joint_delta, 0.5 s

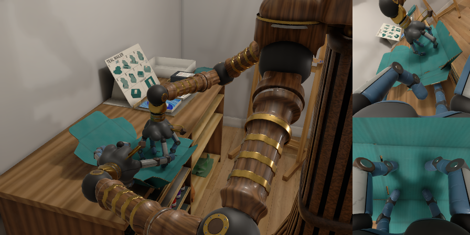R joints 39 53 -97 109 52 -95 27, 553 -48 21, 1 0 -100, 72 69 1, 90, tips 0 -55 179, 54 0 179, 1 55 179, -56 -1 179. L joints 91 65 -113 111 140 -50 -3, 537 212 199, 18 -96 -22, -98 -18 0, 195, tips 0 141 159, -26 0 113, 0 -99 179, -109 0 179. Torso joints 345. Base. Camera 41 1087 803, 32 -84 -43, -94 -35 0

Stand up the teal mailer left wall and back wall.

R502497493494496506494503t500499500i503498502m498502501r497501502 L469524522402514392456500t500500500i500500500m500500500r501500500 B500500500
